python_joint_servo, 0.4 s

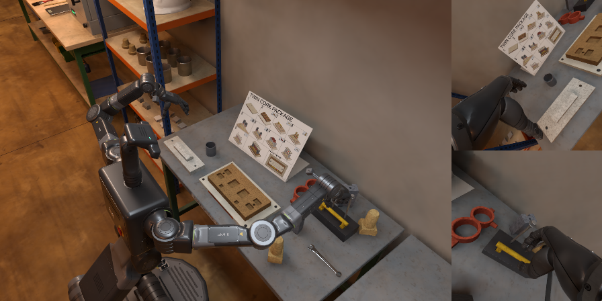R joints 94 38 -64 43 71 -70 0, 701 -395 1003, -1 1 -100, 100 5 -1, 29, tips 15 24 124, 24 68 126, 6 69 125, -10 40 66, -21 39 59. L joints 83 86 -43 113 97 -86 11, 397 389 1097, 0 0 -100, -95 31 0, 96, tips 15 12 123, 21 -106 124, 4 -106 125, -13 -107 122, -28 -104 102. Torso joints 241. Base. Camera -183 -911 2185, 41 60 -69, 83 -56 0
right.servo_j([1.645, 0.655, -1.126, 0.742, 1.244, -1.220, -0.007])
right.gripper.move(0.029)
right.move_thumb(0.015, 0.024, 0.124)
right.move_index(0.024, 0.068, 0.126)
right.move_middle(0.006, 0.069, 0.125)
right.move_ring(-0.010, 0.040, 0.066)
right.move_little(-0.021, 0.039, 0.059)
left.servo_j([1.456, 1.499, -0.748, 1.973, 1.687, -1.504, 0.193])
left.gripper.move(0.096)
left.move_thumb(0.015, 0.012, 0.123)
left.move_index(0.021, -0.106, 0.124)
left.move_middle(0.004, -0.106, 0.125)
left.move_ring(-0.013, -0.107, 0.122)
left.move_little(-0.028, -0.104, 0.102)
torso.move(0.241)
base.move(0.000, 0.000, 0.000)

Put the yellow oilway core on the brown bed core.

right.servo_j([1.616, 0.599, -1.117, 0.611, 1.233, -1.139, -0.075])
right.move_index(0.024, 0.069, 0.126)
left.servo_j([1.456, 1.501, -0.748, 1.974, 1.690, -1.504, 0.192])
